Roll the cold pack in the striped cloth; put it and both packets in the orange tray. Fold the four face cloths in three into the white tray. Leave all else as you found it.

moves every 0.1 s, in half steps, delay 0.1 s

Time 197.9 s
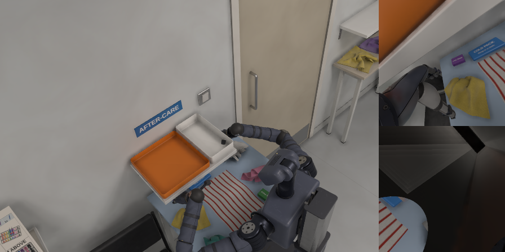C545 R501900591500600500425500566096t515488623i521606624m504606625r487607622l472604602e589890589 L449895492500600500575500434096t515512623i521394624m504394625r488393622l472396602e447879405

hold
B496500498
B485500493
B471500485
B458501478
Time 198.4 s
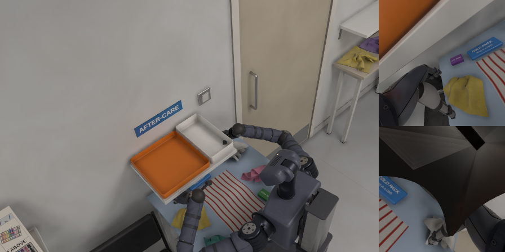C545 R505901590501600500426501567096t515488623i521606624m504606625r487607622l472604602e592891588 L452895492501600500574499433096t515512623i521394624m504394625r488393622l472396602e448879404

R508494495 B448501473
B442501472
B441502471
R500500500 L500500500 B444502471
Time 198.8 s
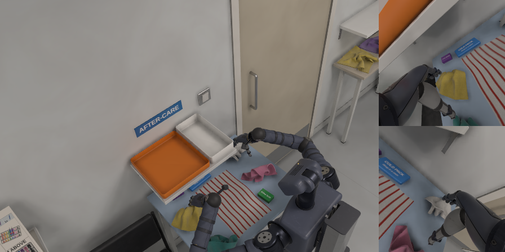C545 R533900579500600500431500573096t515488623i521606624m504606625r487607622l472604602e617891571 L472895485500600500569500427096t515512623i521394624m504394625r488393622l472396602e460879399

B451501476
B461501483
R494502502 L494502500 B474500488
B488500495
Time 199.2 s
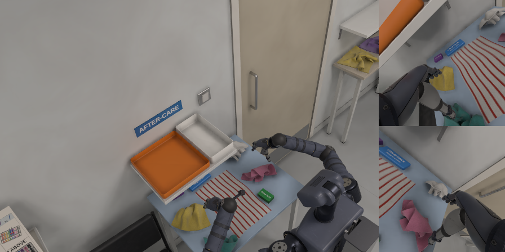C545 R557899568500600500437500577096t515488623i521606624m504606625r487607622l472604602e641891553 L490894479500600500563500423096t515512623i521394624m504394625r488393622l472396602e472880394

L496504504
hold
hold
hold
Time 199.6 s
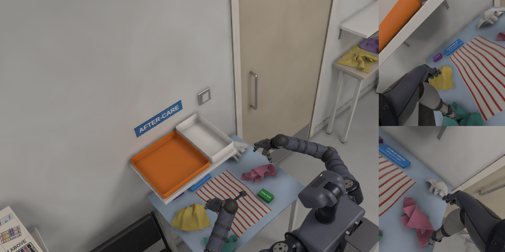C545 R557900568500600500437500577096t515488623i521606624m504606625r487607622l472604602e644891550 L490895478500600500563500423096t515512623i521394624m504394625r488393622l472396602e473879392

L502506506504500502500
L499520522508500506500t500499500r500502500l500501501
L497536540513500511500t500495502i500503501m500502500
L499546552519500515500t500498501m500503500r500502500l500502501
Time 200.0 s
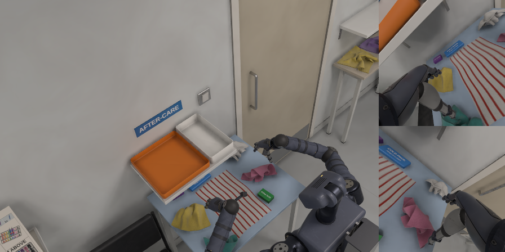C545 R558900567500600500437500577096t515488623i521606624m504606625r487607622l472604602e644891551 L490898481497600504563505423096t515511623i521394624m504394625r488394622l472396603e474881393

L496550560521500515500
L494550566519500515500t500499500i500501500m500502500r500502500
L490548567517500513500
L490544569515500513500t500498500i500501500r500502500
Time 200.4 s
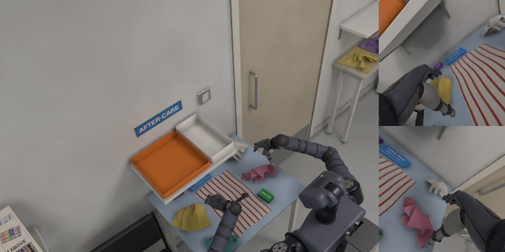C545 R558900567500600500437500577096t515488623i521606624m504606625r487607622l472604602e644891551 L488908495486597517561523424096t515508624i521398625m504397625r488397622l472398603e475889397

L486540569513500511500t500499500m500502500l500501501
L483536571512500507500t500499500i500501500m500501500r500502500l500500501
L481532571508500504500i500502500m500502500l500502501e511518545
L479528573t500498500i500501500m500501500r500502500
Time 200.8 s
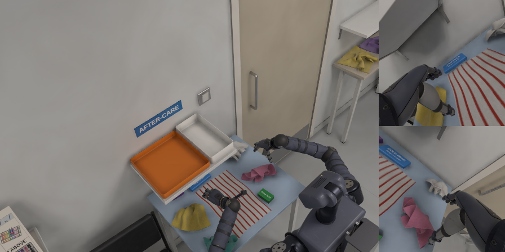C545 R558900567500600500437500577096t515488623i521606624m504606625r487607622l472604602e644891551 L484917511480595525560533427093t515507624i521399625m504398625r488399622l472399604e478897406

L475522575t500499500i500501500m500502500
L473516576500500500500t500499500m500501500l500499500
L471514578498500498500i500501500m500502500r500501500
L469514578496500498500t500498500m500501500
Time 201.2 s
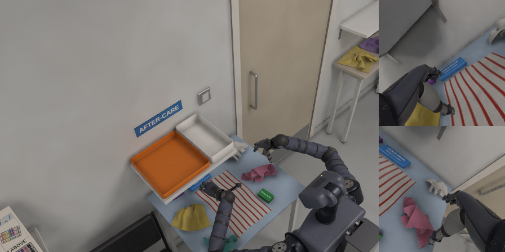C545 R558900567500600500437500578096t515488623i521606624m504606625r487607622l472604602e644891551 L479922527479595525560533427089t515505624i521401625m504400625r488400622l472402605e481899418

L465512578496500498500t500499500i500501500m500502500r500501500e518486567
L463510576496500496500t500498500m500501500r500501500l500501500e518480565
L461510574494500494500t499500500i500501500m500501500
L459510574491500491500i500501500m500501500r500501500
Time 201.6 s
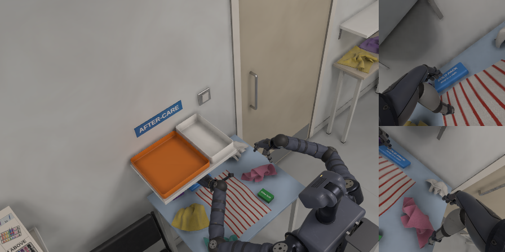C545 R558900567500600500437500577096t515488623i521606624m504606625r487607622l472604602e644890551 L471925544483596521560528425086t515503624i521402625m504402625r488401621l472402605e485897433

L462508568489500491500
L466506558491498491500
L473504540494498494500
L484500525496500496500
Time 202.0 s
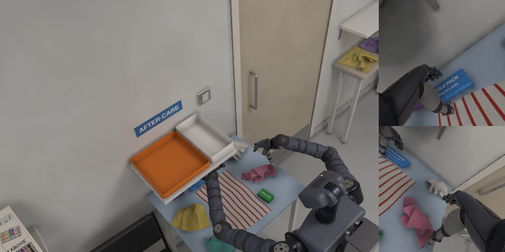C545 R558900567500600500437500578096t515488623i521606624m504606625r487607622l472604602e644891551 L463927557489598514562517424086t515504624i521403625m504403625r488402621l472402605e492890450

L491498509
hold
hold
hold
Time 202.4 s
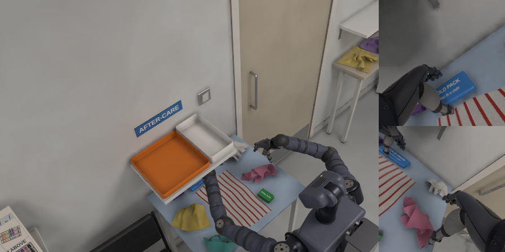C545 R558900567500600500437500577096t515488623i521606624m504606625r487607622l472604602e644891551 L462927559490599512562516423086t515504624i521403625m504403625r488402621l472402605e495888454

L498504504498500500500
L496510506496500498500
L493520510494500496500
L493528512494500496500
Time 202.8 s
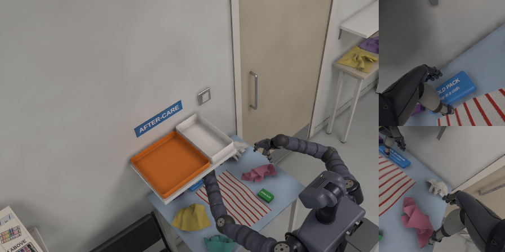C545 R558900567500600500437500577096t515488623i521606624m504606625r487607622l472604602e644891551 L461929560492599510562513423086t515504624i521403625m504403625r488402621l472402605e496887456

L495530510494500496500
L496528504496500496500
L498520500
L500512500
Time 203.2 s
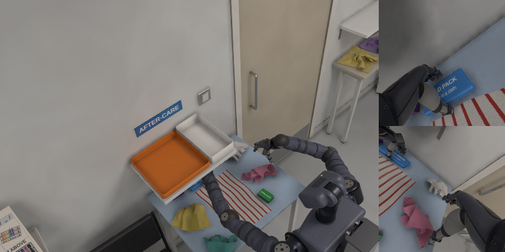C545 R558900567500600500437500577096t515488623i521606624m504606625r487607622l472604602e644891551 L460935561495600507563508423086t515504624i521403625m504403625r488402621l472402605e502885462

L500506500
L500502500498500500500
hold
Lt500495500i500504500m500504500r500505500l500514504
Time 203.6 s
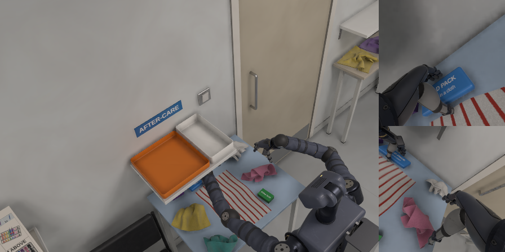C545 R558900567500600500437500577096t515488623i521606624m504606625r487607622l472604602e644891551 L460936561495600506563508423086t515504624i521403625m504403625r488402621l472402605e503886462

Lt500487500i500512500m500512500r500512500l500516504
Lt500488500i500512500m500512500r500512500
Lt500497500i500512500m500512500r500512500
Lt500494500i500502500m499500500r500501500l500497500
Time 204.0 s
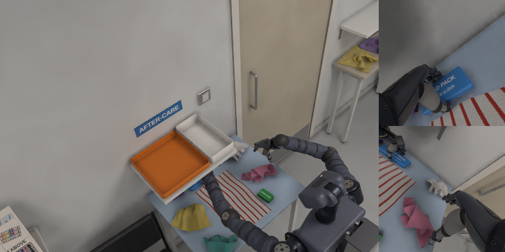C545 R558900567500600500437500577096t515488623i521606624m504606625r487607622l472604602e644891551 L460936561495600506563508423067t515496624i521413625m504413625r488413621l472418609e503885463

Lt501476499i500507500m500501500r500501500
Lt502461495i500513499m500504499r500503500
Lt502461494i500518499m501508499
Lt502461492i500522498m500512498l500501500
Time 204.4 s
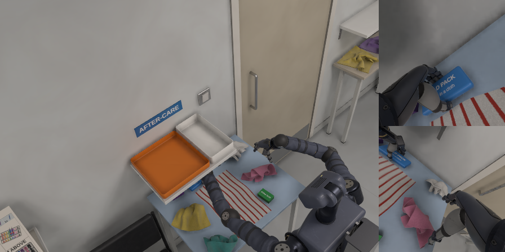C545 R558900567500600500437500577096t515488623i521606624m504606625r487607622l472604602e644891551 L460936561495600506563508423065t516492625i521413625m504412625r488413622l472414609e503885463

Ll500503500
hold
Lt501462492l500501500
hold
L500498500
L502490498
L504480496502500502500
L511470489
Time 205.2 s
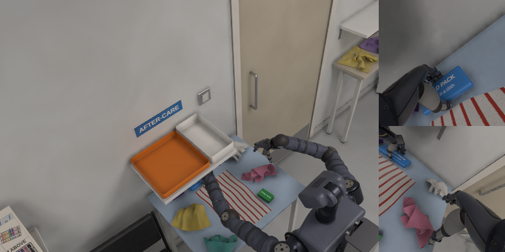C545 R557900567500600500437500577096t515488623i521606624m504606625r487607622l472604602e644891551 L460935561495600506563508423064t516492625i521413625m504413625r488413622l472417609e502885462

L519466479
L534470466e457512451
L549478453
L558486444500502498500
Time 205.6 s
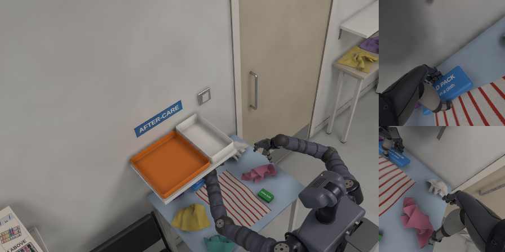C545 R558900567500600500437500577096t515488623i521606624m504606625r487607622l472604602e644891551 L466929555494600507563509423064t516492625i521413625m504413625r488413622l472417609e495888454

L564490442
L564494442500502500500
L564496444
L562498446498502498500t500462492i499523498m501512498
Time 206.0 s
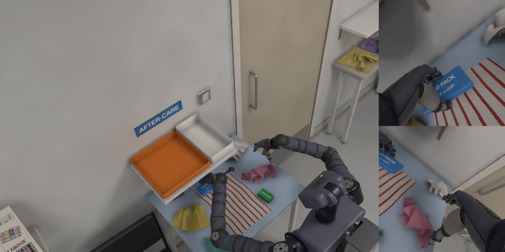C545 R558900567500600500437500577096t515488623i521606624m504606625r487607622l472604602e644891551 L480928543494599508562510422064t516492625i521413625m504413625r488413622l472417609e488894442

L561498448e488512467
L563500448498502498500e490510469
L563500448498504500500e494512474
L563502448e496514476
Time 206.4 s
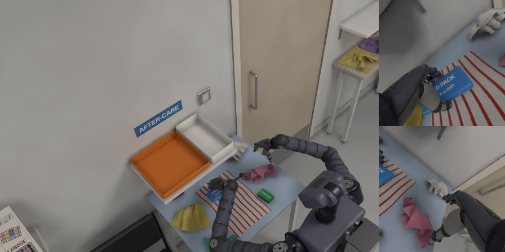C545 R557900567500600500437500577096t515488623i521606624m504606625r487607622l472604602e644890551 L494928532495600508561509421064t515492625i521413625m504413625r487413622l472417609e486898434

L561502448498502498500
L559502450
L555504451
L551510453
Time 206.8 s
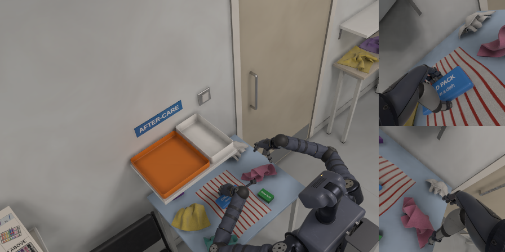C545 R558900567500600500437500577096t515488623i521606624m504606625r487607622l472604602e644891551 L507928521495600507560509420064t515492625i521413625m504413625r487413622l472417609e485901429

L543516457
L530522468
L519526481
L511524491e500506494
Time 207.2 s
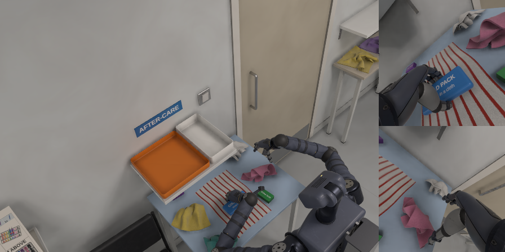C545 R558900567500600500437500577096t515488623i521606624m504606625r487607622l472604602e644891551 L515933513495600507560509420064t515492625i521413625m504413625r487413622l472417609e487905425

L502514496
L500506500
hold
hold
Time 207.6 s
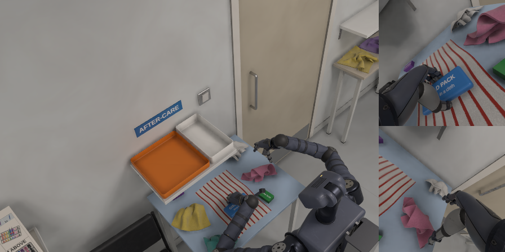C545 R558900567500600500437500577096t515488623i521606624m504606625r487607622l472604602e644891551 L516936512495600507560508420064t515492625i521413625m504413625r487413622l472417609e487906424

Lt499462492r501506500
Lt499471496i500517499m501509499r501504500
Lt500490500i500506500m500503500r500502500
Lt501501500i500499500m500499500r500499500l500499500
